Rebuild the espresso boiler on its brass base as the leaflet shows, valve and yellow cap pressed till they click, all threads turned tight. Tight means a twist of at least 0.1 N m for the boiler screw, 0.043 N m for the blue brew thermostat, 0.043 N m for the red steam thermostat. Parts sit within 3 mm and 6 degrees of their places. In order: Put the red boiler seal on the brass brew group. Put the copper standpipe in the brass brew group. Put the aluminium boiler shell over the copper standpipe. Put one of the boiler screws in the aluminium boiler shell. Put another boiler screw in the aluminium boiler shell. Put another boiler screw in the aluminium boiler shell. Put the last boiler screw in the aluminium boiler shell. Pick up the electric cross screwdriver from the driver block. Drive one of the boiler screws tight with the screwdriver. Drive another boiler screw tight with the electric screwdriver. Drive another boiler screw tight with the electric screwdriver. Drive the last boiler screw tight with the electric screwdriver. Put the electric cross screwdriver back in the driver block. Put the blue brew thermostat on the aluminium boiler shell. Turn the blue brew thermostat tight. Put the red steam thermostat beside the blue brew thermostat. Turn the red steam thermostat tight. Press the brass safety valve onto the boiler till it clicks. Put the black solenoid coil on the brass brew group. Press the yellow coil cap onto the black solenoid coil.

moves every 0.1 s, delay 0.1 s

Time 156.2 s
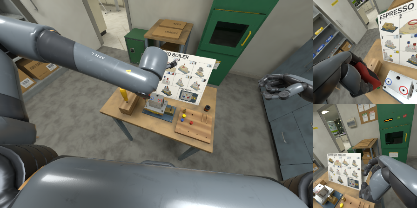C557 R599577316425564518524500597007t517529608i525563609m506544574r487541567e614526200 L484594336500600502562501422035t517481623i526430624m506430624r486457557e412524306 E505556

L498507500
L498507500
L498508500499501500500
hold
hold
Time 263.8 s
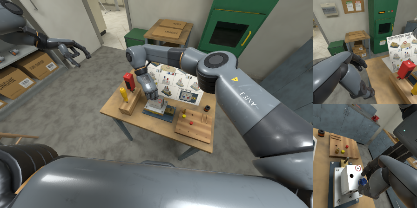C557 R492616339501600500549500413014t517525623i525568625m506544575r487541567e540550306 L404581372547587485470500405061t517492624i527415625m506414624r487460567e382523270 E505556

hold
hold
hold
R501500500499479500500t500502500i500499500
R501499500499458500500t500503500i500496499m500500499r500500499
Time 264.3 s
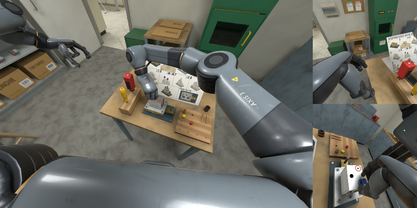C557 R492616339501600500552500414014t517525623i525567625m506544575r487541567e540550306 L404581372547587485470500405061t517492624i527415625m506414624r487460567e382523270 E505556

R501499499499450500500t500501500i500499500m500499500r500499500
R501499499499451499500t500502500i500497500
R502499500500451499500t500507499i499493499m500500498r500500498
R502500501500454500500t500501500i500499500m500501500r500501500
R502499500499472500500t500498500i500503500
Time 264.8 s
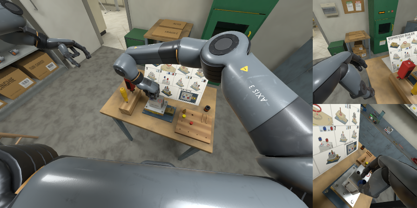C557 R493616339501600500600499490007t517529623i525561624m506544574r487540566e539539306 L404581372548587485470500405061t517492624i527415625m506414624r487460567e382523270 E505556

Rm500500501r500500501
R500500499500499500500
Rt499501500
Rt499500500i500499500
Ri500497500
R501500500500501500500
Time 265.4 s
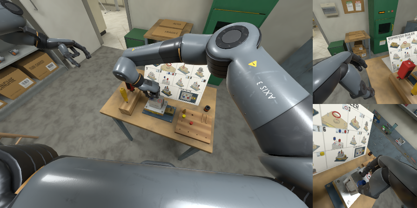C557 R493616339501600500600499507012t517526623i525565624m506544575r487540566e541535306 L404581372547587485470500405061t517492624i527415625m506414624r487460567e382523270 E505556

Ri500497500
R500500500500501500500i500496500
hold
R500500499500504500500t500501500i500500501
R500500499500522500500t501506499i500497499m500500499r500500499
